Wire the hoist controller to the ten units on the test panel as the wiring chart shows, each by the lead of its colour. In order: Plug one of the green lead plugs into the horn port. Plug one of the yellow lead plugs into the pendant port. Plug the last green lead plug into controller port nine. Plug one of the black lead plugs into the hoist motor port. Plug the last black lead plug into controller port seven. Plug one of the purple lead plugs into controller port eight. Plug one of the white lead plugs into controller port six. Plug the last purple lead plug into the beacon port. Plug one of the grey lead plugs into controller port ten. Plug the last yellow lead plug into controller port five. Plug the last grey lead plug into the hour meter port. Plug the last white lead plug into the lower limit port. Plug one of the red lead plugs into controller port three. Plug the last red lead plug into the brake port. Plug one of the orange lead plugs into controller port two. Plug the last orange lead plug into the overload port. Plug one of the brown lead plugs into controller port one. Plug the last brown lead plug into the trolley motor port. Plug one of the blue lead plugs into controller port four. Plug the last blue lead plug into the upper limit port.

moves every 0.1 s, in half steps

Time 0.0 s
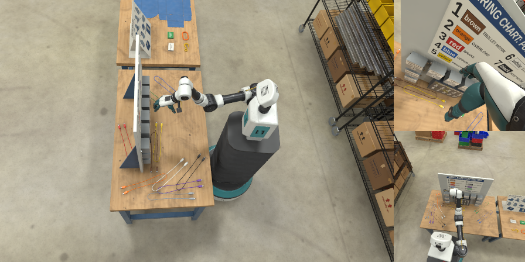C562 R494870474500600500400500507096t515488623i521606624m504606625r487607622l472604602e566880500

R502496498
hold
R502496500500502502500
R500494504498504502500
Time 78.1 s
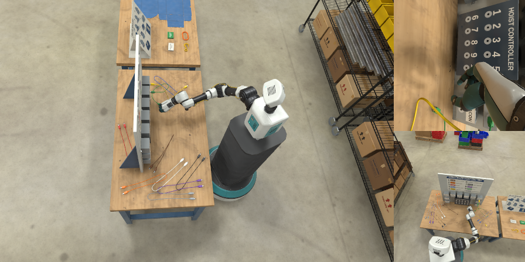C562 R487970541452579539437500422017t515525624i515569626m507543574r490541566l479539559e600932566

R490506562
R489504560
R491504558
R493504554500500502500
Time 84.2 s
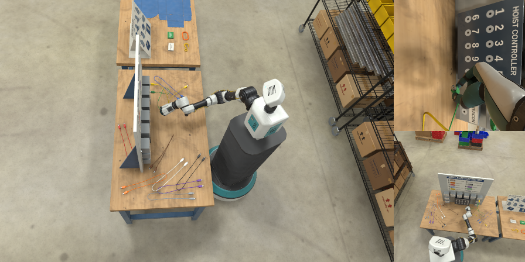C562 R489971532457578545427499432004t515531624i516556626m507545563r490542556l478541551e601942552

R525480443500550504500
R533496441500552502500
R539510439500554500500
R543530441500552498500
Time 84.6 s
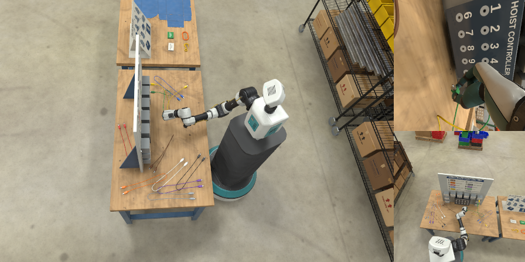C562 R495969522473578556409498459004t515531624i516556626m507545563r490543556l478541551e602951526

R545556443500546496500
R537568451502532496500
R523560457502518498500
R513548464500506498500
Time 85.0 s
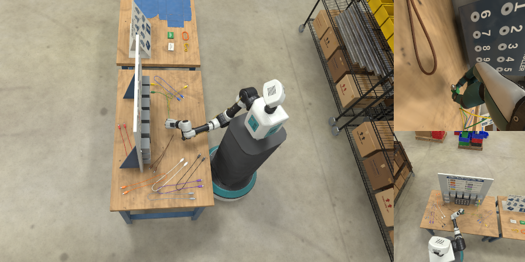C562 R504982510492578562401500487004t515531624i516556626m507545563r490543556l478541551e605952509

R507536470
R505524478
R504508488
hold
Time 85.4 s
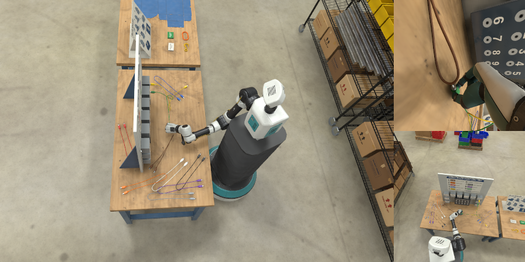C562 R504988506493579562401501488004t515531624i516556626m507545563r490543556l478541551e606952506

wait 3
R502498500
hold
hold
R502498502t501508498i501492497
Rt500499500i500499500
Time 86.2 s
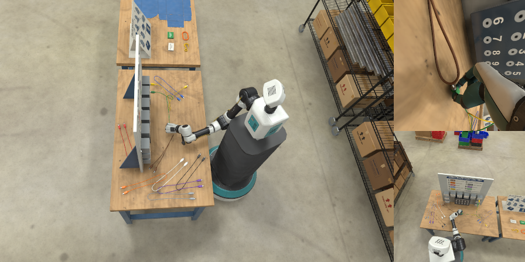C562 R504988505493579561401501487004t515531624i516556626m507545563r490543556l478541551e606952506

R502498500t500498500i500502500
Rt500496500i500504500
Rt500492500i499512499m500500502r500499502l500499501
Ri499514499m500498506r500497503l501497503
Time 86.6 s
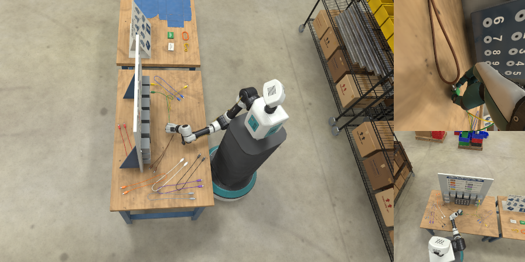C562 R504988506493579561401501487012t515526624i516561625m507545563r490542557l478541551e606952506

Rt500498500i499512499m500499504r500498506l501498505
Rt500502500i499503500m499499507r500499504l500499503
Ri500498501m499500506l500500502
Rr500500502l500500502
